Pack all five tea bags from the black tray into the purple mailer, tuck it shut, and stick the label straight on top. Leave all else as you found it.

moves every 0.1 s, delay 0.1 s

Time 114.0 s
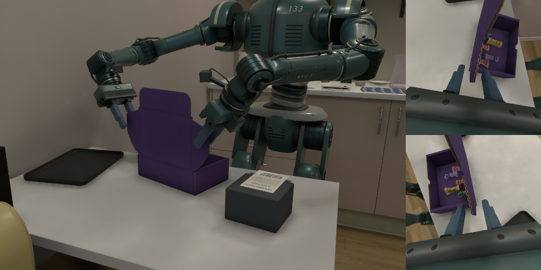C515 R448560492548579461436500423035e444510585 L498559449453579539563500578035e592509460

R500500500500500500497 L500499500500500500497
L500500499500500500496
R500500500500500500497
L500500500500500500497
R500499500500500500497
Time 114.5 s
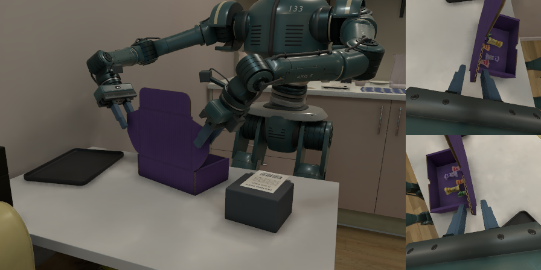C515 R448560492548579461436500423029e444510585 L498559449453579539563500578031e592509460

L500500500500500500497
R500500500500500500497
L500500500500500500497
R500500500500500500497
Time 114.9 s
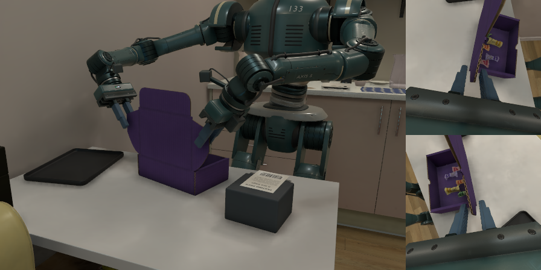C515 R448560492548579461436500423023e444510585 L498559449453579539563500578025e592509460

R500500500 L500500500500500500497
R500500500500500500497
L500500500500500500497
R500500500500500500497
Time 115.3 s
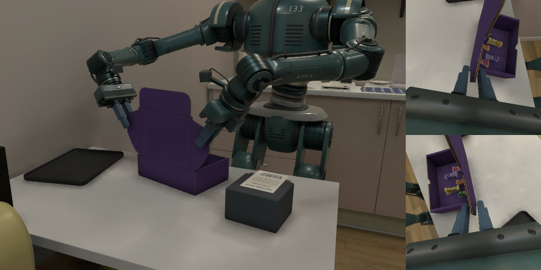C515 R448560492548579461436500423017e444510585 L498559449453579539563500578019e592509460

L500500500500500500497
R500500500500500500497
L500500500500500500497
R500500500500500500497
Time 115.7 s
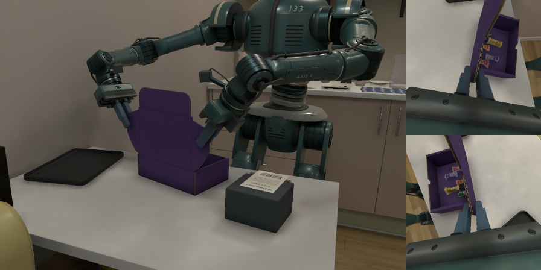C515 R448560492548579461436500423011e444510585 L498559449453579539563500578013e592509460

L500500500500500500497
R500500500500500500497
L500500500500500500497
hold
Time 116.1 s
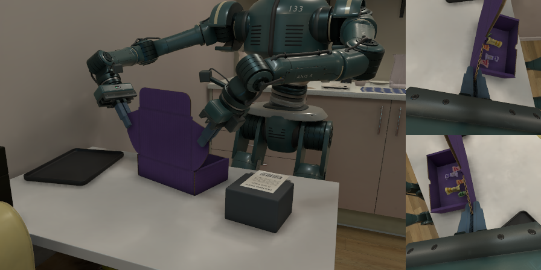C515 R448560492548579461436500423003e444510585 L498559449453579539563500578004e592509460

hold
R500500500500501501500 L501500501500499500508
R501500501500504500508 L501500501500496500500
R502500502500508500500 L501500502501492500500
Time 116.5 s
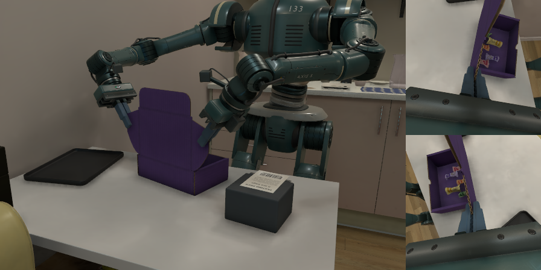C515 R448560492548579460436500423002e444510585 L498559449452579538563500578002e593509459

R502500503500513500500 L502500503501488500500
R503500503500516500500 L503500505500484500500
R504500503500518500500 L503500506500482500500
R505500503500519500500e498490519 L502500505500481500500e519495495
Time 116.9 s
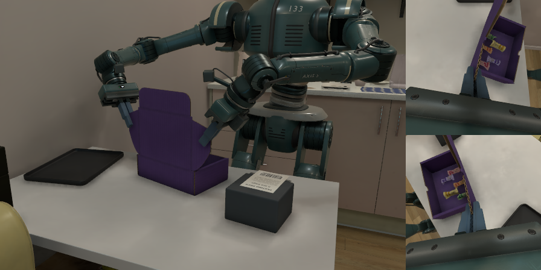C515 R450560493540579453424500435002e443509592 L499559451446579530548500587003e599510458

R505500503500519500500 L502500505500481500500
R505500503500518500500 L501500505501481500500
R505500502500518500500 L501500506501481500500
R505500502500519500500 L500500505500481500500
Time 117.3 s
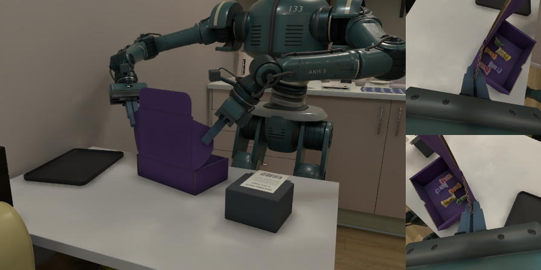C515 R452560494525579444409500459003e443505599 L500559453440579514523500597003e607509456

R506500502500519500500 L500500505500481500500
R506500501500518499500 L500500505501481500500
R506500500500518499500 L499501506501481499500
R506501500500519499500 L499501506500481500500
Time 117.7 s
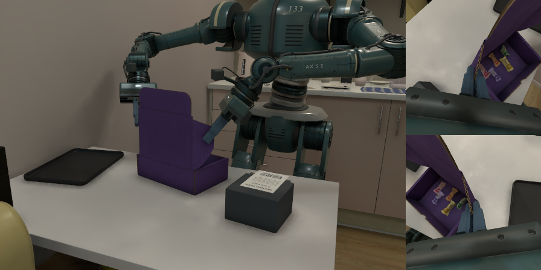C515 R454560495509579439401499485003e443504602 L500559455438579497495500600003e609508456

R507501500500519499500 L498500506500481500500
R506501499500518499500 L498500505500481500500
R506500499500518499500 L497501506501482500500
R506501498500519499500 L497501505501482501500e485505504
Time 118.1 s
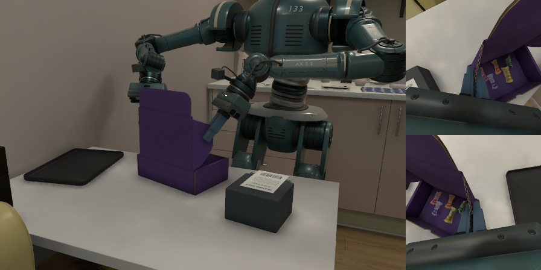C515 R456560495491579439401500514003e444507601 L500559458442579479467500594003e605511457

R506501498500519499500 L497500505500481500500
R506501498500518500500 L496500505500481500500
R506502498500518500500 L496500506500482501500
R506503498499517501500 L497501506498483502500
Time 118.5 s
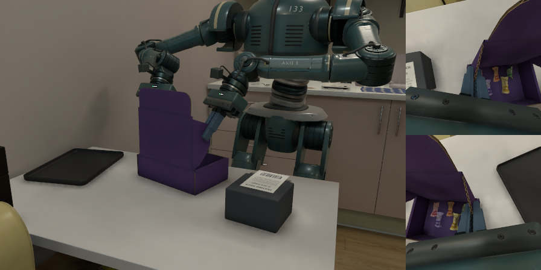C515 R459560494474578443409500541003e445513595 L498559460450579464442500581003e598513459

R507504500496516502500 L498502506496483504500
R508506502493514504500e507514489 L500504508494485506500
R509507504491512506500 L502506509492489509500
R508509506489508508500 L504507509490493510500
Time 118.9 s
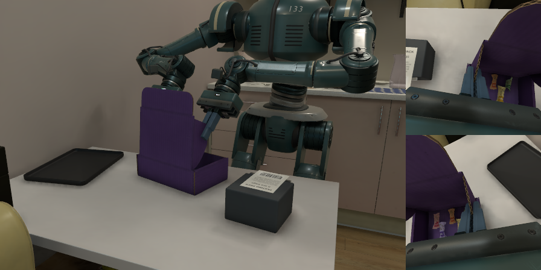C515 R461560494458573446421500562003e447519589 L498560462456573448423500564003e592518463

R508510507487504509500 L505508509487496511500
R507511508487502511500 L505509509486498512500e504515507
R507512508487501511500 L505510508486499512500e504514507
R506513507487500512500 L505511507485500511500e504515509
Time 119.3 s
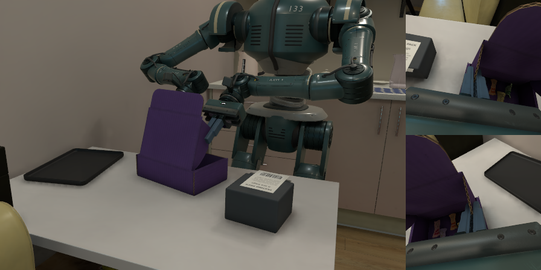C515 R465563497444554438427502568003e451527591 L500563466450555433419498558003e593525467

R506513507487500512500 L505511507485500511500e503516510
R505513506487500512500 L505511507486500511500e501515511
R504513506488500511500 L504511506486500511500
R503511505490499509500 L503509505489500509500
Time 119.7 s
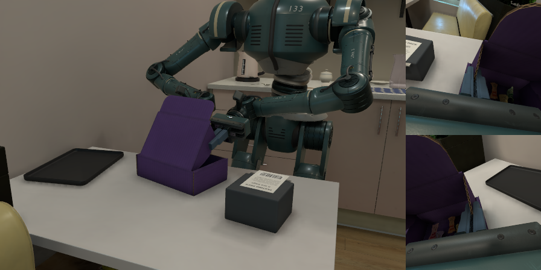C515 R467568500436530429427504568003e456533595 L502568469443530424419496559003e594531471

R503508503493499507500 L502506503492500506500
R502505501496500504500 L501503501495500503500
hold
hold
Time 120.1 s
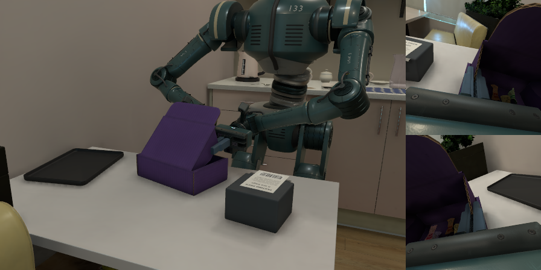C515 R468571501434514426426505567003e459537596 L503571470441514421420495559003e594535474

L499500500500500500500
hold
hold
R500500500501500500504 L500500501500500500511
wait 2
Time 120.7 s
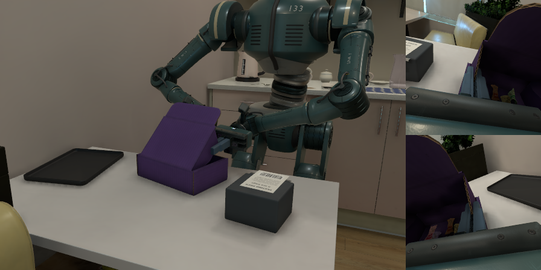C515 R468571501434514426426505567003e460537595 L503571470441514421420495559007e594536474

R500501499500500500500
L501500502
L504499506
L510498512
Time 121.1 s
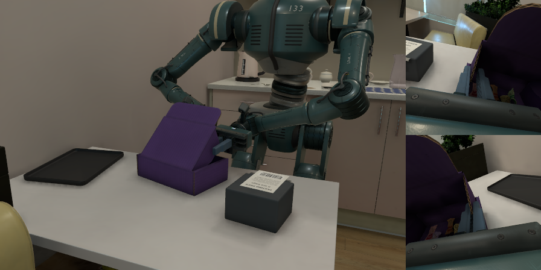C515 R468571501434514426426505567002e460537595 L504571471441514421420495559014e594536474

L516496519500500499500e505502500
L519495518502500497500e508500497
L520495510504501494500e512496492
L520496499507501490500
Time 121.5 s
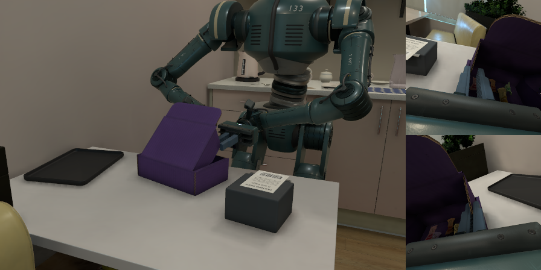C515 R468571501434514426426505567002e459537595 L510569477441516421420496560014e596536474

L520496489509501487500
L520495485511502485500
L518494484511502484500e520477481
L514493485509503484500e515475482
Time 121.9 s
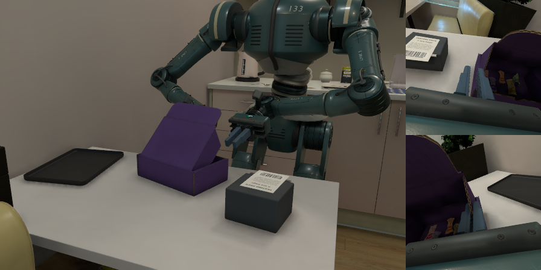C515 R468571501434514426426505567002e460537595 L518567475443536426421503562014e605531467

L508490487508505485500e510475484
L503487488507507484500
L499485489506508484500
L497485490506508484500
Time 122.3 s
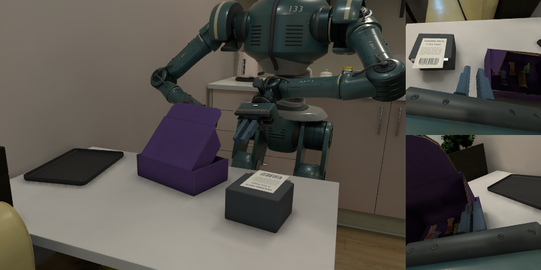C515 R468571501434514426426505567002e460537595 L522563469450557436428513568014e610520460

L497485490506508484500
L498484490506508484500
L498484491506509484500
L496485492506510484540
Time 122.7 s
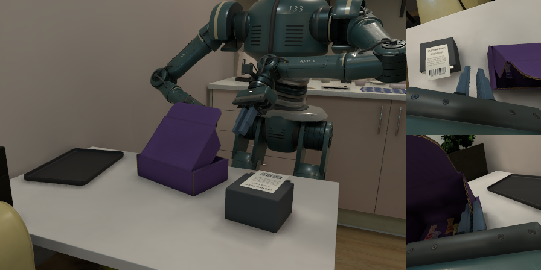C515 R468571501434514426426505567002e459537595 L521556464458573447442523578014e609509456

L494486495506510485540
L492487498505511486540e488478497
L490488501505513488540
L489489502505514488540
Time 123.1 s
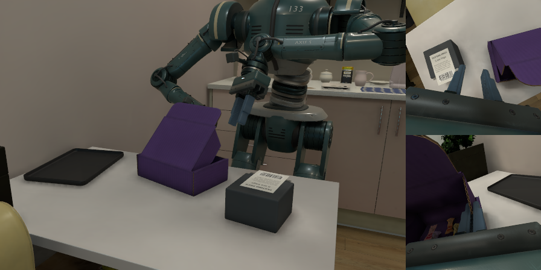C515 R468571501434514426426504567002e460537595 L519550462468586459460527588037e605499454

L489489502506514488540
L489489502506514488534
L489489503505514489500
L488489503505515489500
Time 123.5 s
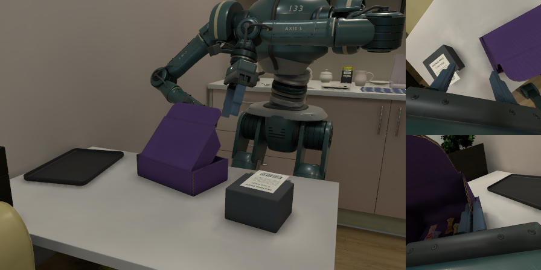C515 R468571501434514426426505567002e460537595 L514545463477593472484524596073e598493454

L486491505505515489500
L483492508505515490500
L480494511505516492500
L477497514506516493500
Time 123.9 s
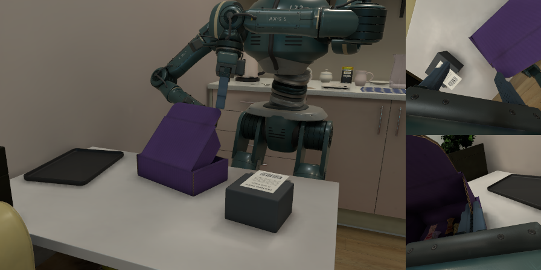C515 R468571501434514426426505567002e460537595 L508541465487598484510518598089e588489457

L475498516506517493500
L474499517505517493500
L473499517505517494500
L471502519506516495500
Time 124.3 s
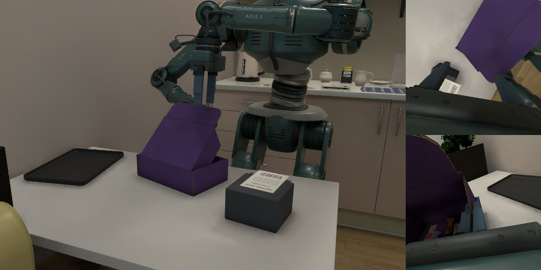C515 R468571501434514426426505567002e460537595 L498539472495600494535507593089e574488464

L468507522506515495500
L469512524505514496500
L473514524504512497500
L482514521503509498500
